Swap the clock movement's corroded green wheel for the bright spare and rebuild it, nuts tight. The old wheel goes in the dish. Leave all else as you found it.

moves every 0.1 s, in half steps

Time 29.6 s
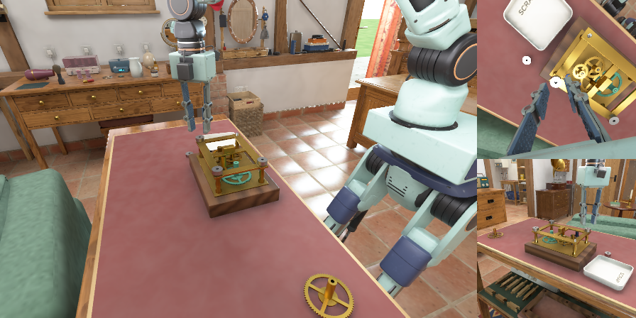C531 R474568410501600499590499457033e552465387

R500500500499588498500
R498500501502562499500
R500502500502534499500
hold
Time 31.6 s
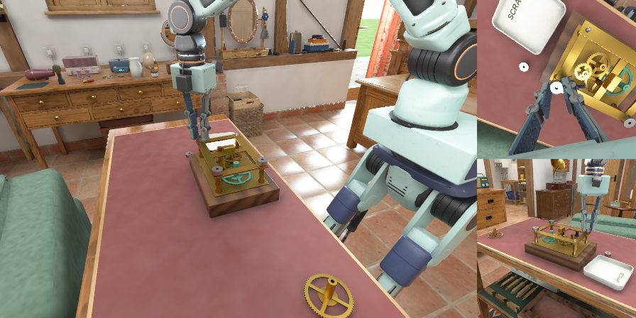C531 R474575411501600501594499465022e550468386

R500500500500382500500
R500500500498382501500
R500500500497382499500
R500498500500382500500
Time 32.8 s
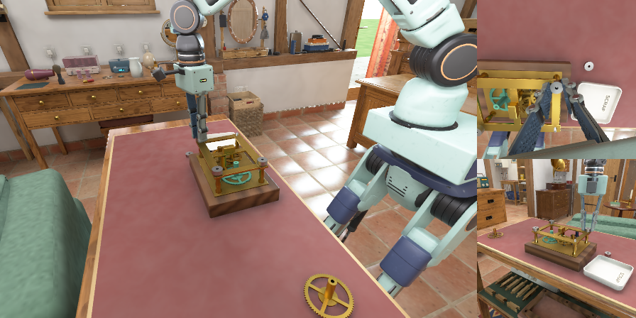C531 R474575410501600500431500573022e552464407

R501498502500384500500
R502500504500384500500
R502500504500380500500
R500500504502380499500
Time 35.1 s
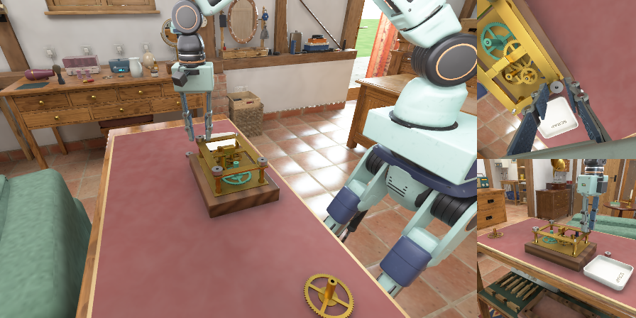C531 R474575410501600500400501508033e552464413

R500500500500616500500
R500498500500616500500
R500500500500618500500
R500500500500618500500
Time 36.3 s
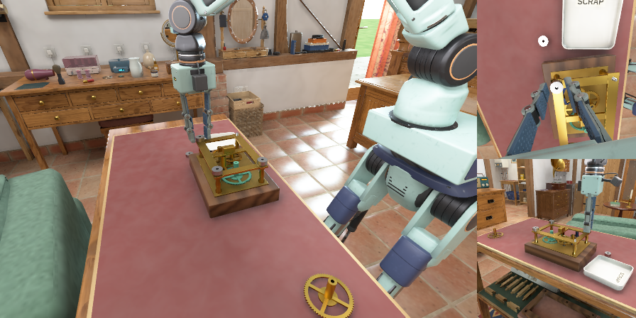C531 R474575411501600500593499538033e551465392

R500500500499618498500
R500500500499618498500
R500500500502614499500e495516460
R500500500502592499500
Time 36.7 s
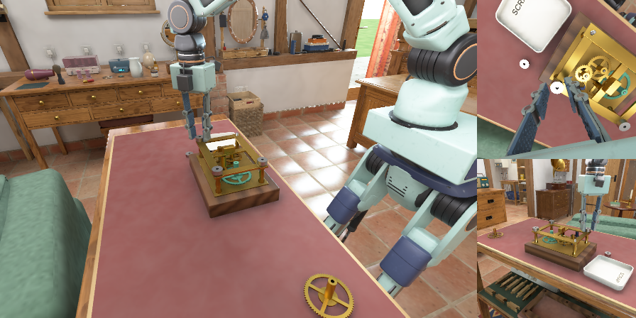C531 R474575411501600500592499462033e549468385

R500500500500564500481
R499500503500538500500
R502500499500510500500
R500500500501456502500
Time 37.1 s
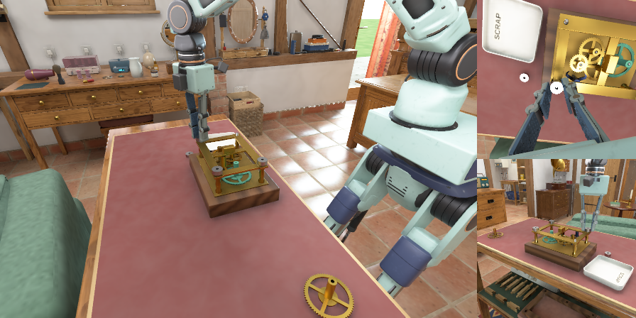C531 R474575411501600500568499427023e549469383

R498500501500406500500
R500500500500384500500
R500500500500384500500
R500500500500382500500
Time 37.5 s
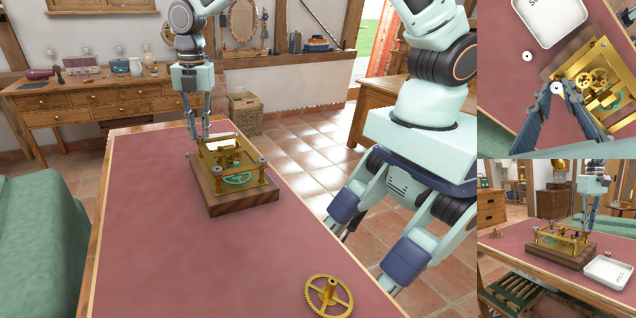C531 R474575411501600500599499487022e550467388

R500500500498382501500
R500500500498382501500
R500500500500384500500
R500500500500382500500
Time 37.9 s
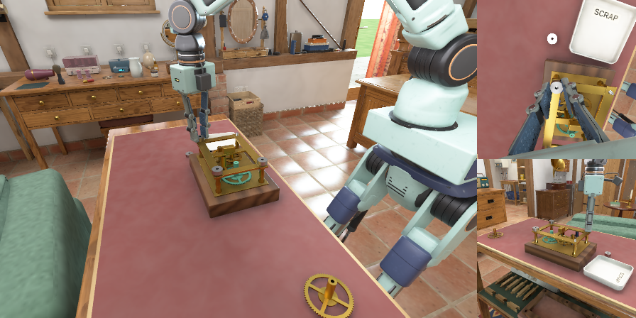C531 R474575411501600501564499577022e551465395

R500500500499384498500
R500500500499382498500
R503500501500382500500
R503500501500382500500
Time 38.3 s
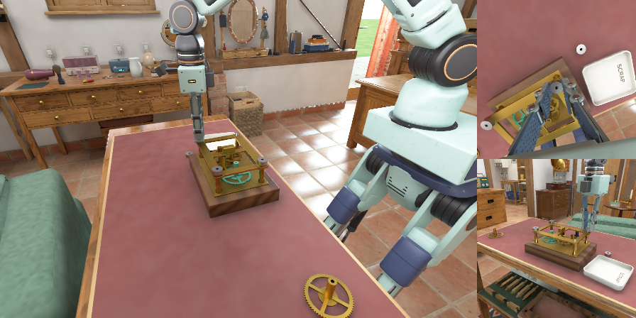C531 R474575410501600501481500598022e552464402

R501500502499382498500
R501500502499382498500
R501500502500382500500
R501500502500382500500
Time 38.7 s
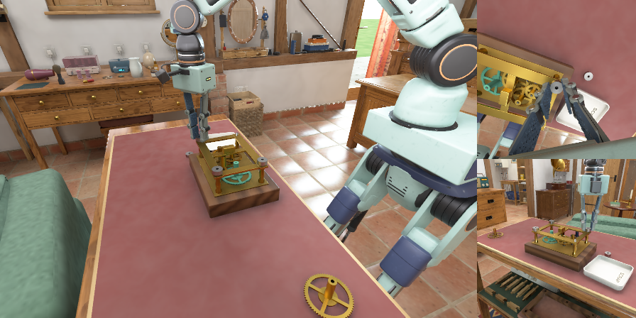C531 R474575410501600500412501547022e552464409

R501500502500382500500
R501500502500382500500
R501500502499384498500
R501500502499404498500
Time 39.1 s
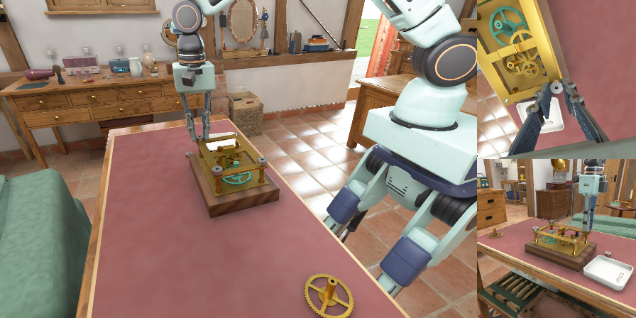C531 R474575410501600500404501471022e552465416

R499500503500428500511
R499500503500460500500
hold
R501500497
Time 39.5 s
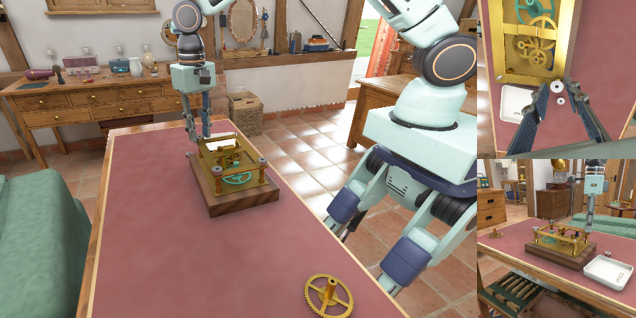C531 R474575411501600500426501433033e552466419

R501500497500508500500
R500500500500550500500
R500500500500594500500
R499498498500614500500
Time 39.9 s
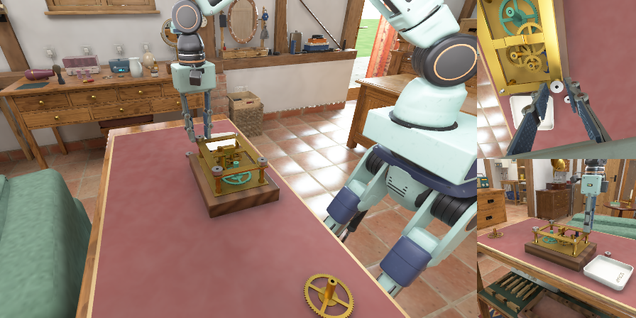C531 R474575410501600500407501463033e552465416

R499500498500618500500
R500500500500618500500
R500500500500618500500
R500500500502618499500
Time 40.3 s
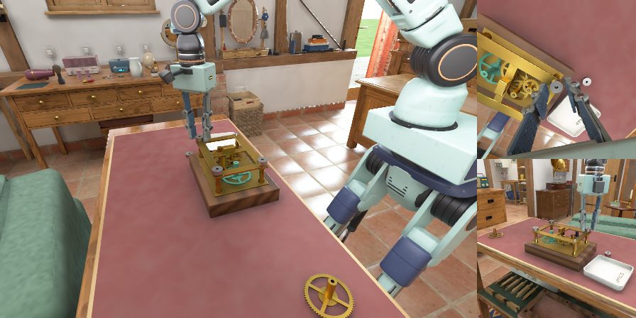C531 R474575410501600500413501549033e552464409

R500500500502620499500
R500500500500618500500
R500500500500616500500
R500500500500618500500
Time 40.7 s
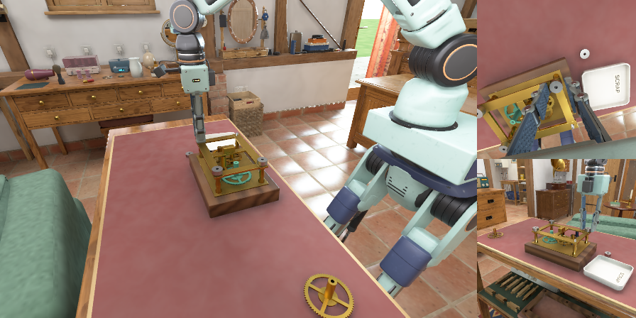C531 R474575411501600500485500599033e551464402

R500500500500618500500
R500500500500616500500
R500502500502616499500
R500502500502620499500
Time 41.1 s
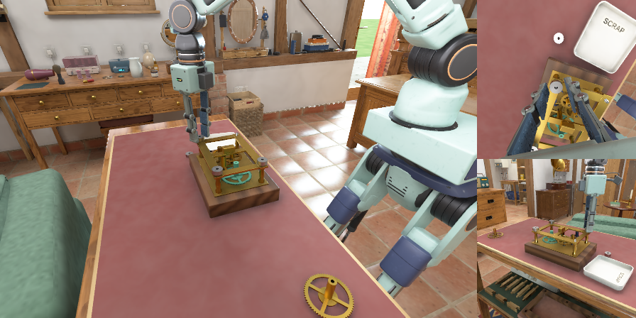C531 R474575411501600500567499574033e551465395

R500500500500618500500
R500498500500618500500
R500500500500616500500
R500502500500618500500
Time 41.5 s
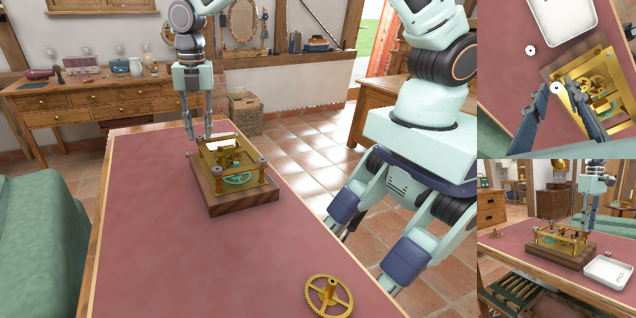C531 R474575411501600500600499494033e550467389

R500502500500614500500
R500500500502592499500
R500500500502566499481
R500500500500538500500
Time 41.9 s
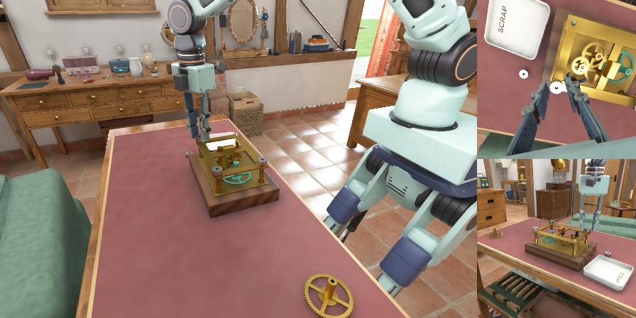C531 R474575411501600500576499435033e549469383

R500500500500518500500
hold
hold
hold
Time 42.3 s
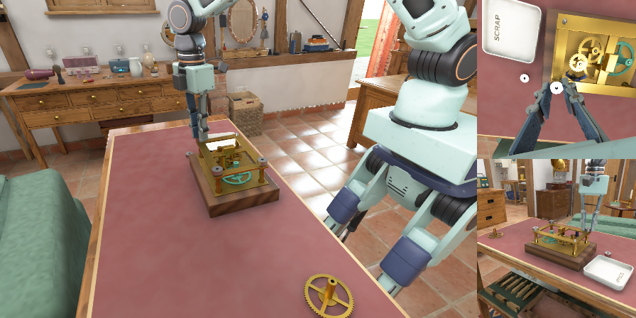C531 R474575411501600500567499426022e549469383

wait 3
R499500503
hold
hold
R499500503500450500500
R499500503500400500500
R499498503500384500500
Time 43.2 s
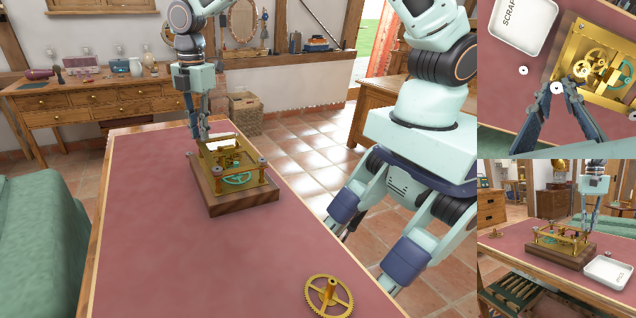C531 R474575411501600500589499455022e549468386

R499498503498382501500
R499498503498382501500
R499498503498380501500
R499498503500382500500
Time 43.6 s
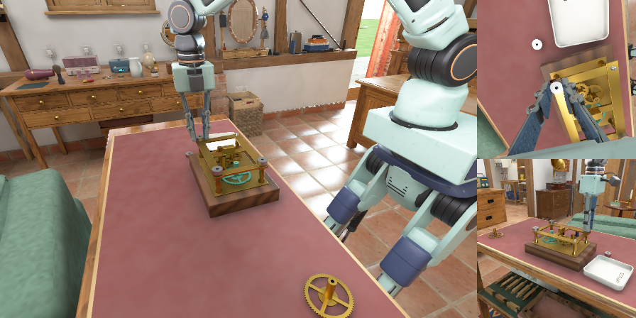C531 R474575411501600500591499541022e550466393

R499498503500382500500
R499498503500382500500
R501498502500382500500
R501498502500382500500
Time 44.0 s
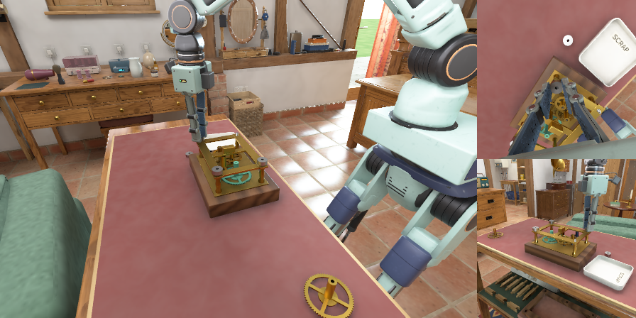C531 R474575411501600500526499597022e551464399

R499498503500382500500
R499498503500380500500
R499498503500382500500
R499498503500382500500
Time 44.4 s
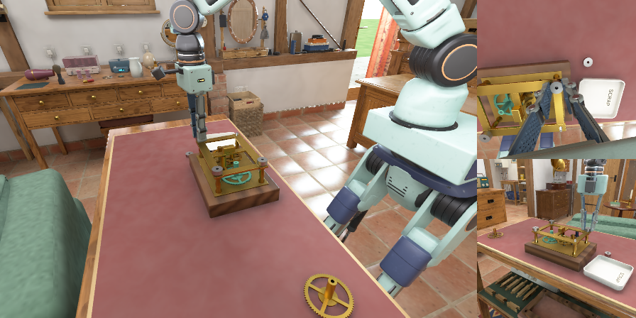C531 R474575410501600501441500580022e552464406

R499498503500382500500
R499498503499380498500
R499498503499380498500
R499498503500382500500
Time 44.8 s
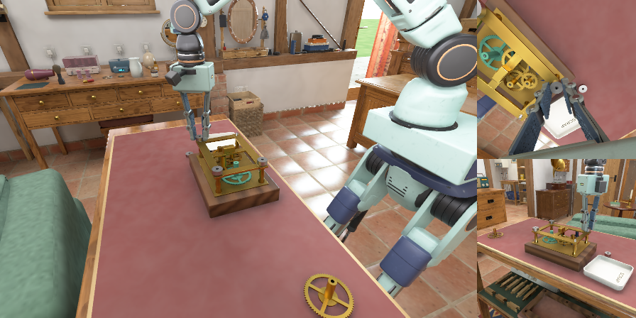C531 R474575410501600500400501503022e552465413

R499498503500386500500
R499498503500406500500
R499498503500430500511
R499498503500462500500
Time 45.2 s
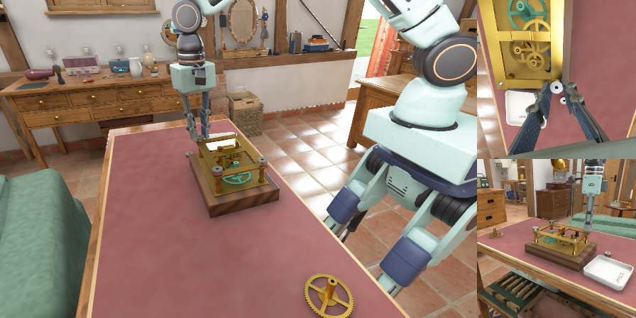C531 R474575411501600501422501437025e552466418

R500500500500486500500
R500502500500498500500
R500502500500508500500
R500500500500550500500
